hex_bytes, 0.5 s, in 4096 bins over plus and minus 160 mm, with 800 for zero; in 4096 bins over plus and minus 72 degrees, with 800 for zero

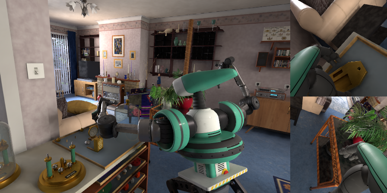R 534 176 1241, 1 100 0, -47 0 88, 96, tips 15 -12 123, 21 106 124, 4 106 125, -13 107 122, -28 104 102. L -329 486 1154, 0 100 0, 67 0 -74, 66, tips 15 -6 124, 24 -88 125, 6 -87 126, -10 -41 66, -21 -39 59. Base. Camera 1332, 1 22 97, 100 -4 0

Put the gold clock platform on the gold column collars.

8008008008008008000008008008008008008008008008008008008008008008007FC8048B280080080094080178B80080087B800800857800800800800800800800800800800
